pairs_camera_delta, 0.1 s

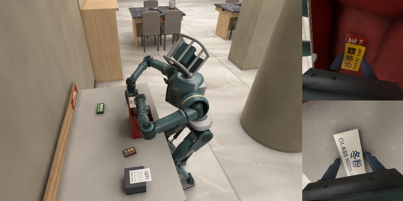R -163 15 1655, 2 79 61, -99 9 -9, 78. L -71 150 1429, 1 79 61, -98 12 -14, 51. Base. Camera 1810, -1 -80 -61

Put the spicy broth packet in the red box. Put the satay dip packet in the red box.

R: position x=+0 y=+0 z=+0 | L: position x=+1 y=-1 z=+0 grip=-4
